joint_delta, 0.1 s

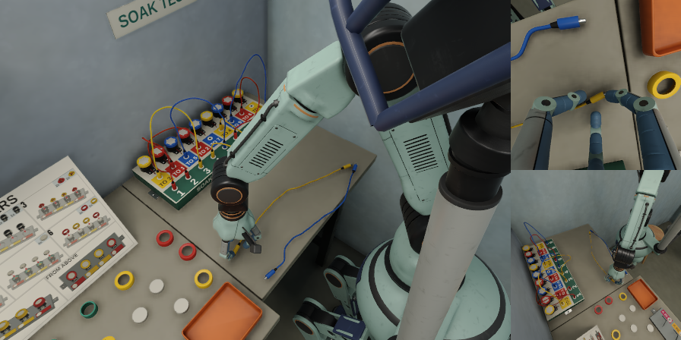R joints -33 14 123 -9 33 -4, 308 222 24, 1 3 -100, 72 69 3, 33, tips 0 -25 147, 21 12 147, -21 12 147. Torso joints 169. Base. Camera -1 489 781, 43 -49 -76, -77 -64 -3

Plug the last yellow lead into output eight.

R501505501499494501492t500511500i500500500m508495500 B500500500
